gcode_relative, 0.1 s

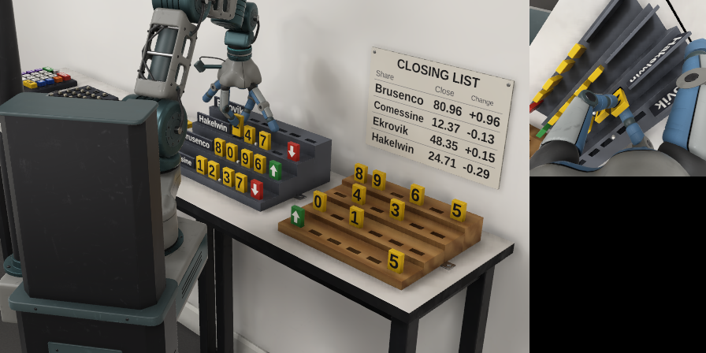R 642 -62 93, 6 3 -100, 82 -58 3, 7, tips 0 -13 157, 124 0 138, 0 13 158, -124 0 138. Base. Camera -1149 -449 764, 90 16 -41, 18 -98 1

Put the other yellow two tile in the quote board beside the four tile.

G91 G1 X-0.3 Y-0.3 Z-2.2 A-0.4 B-0.4 C0.0 S0.0
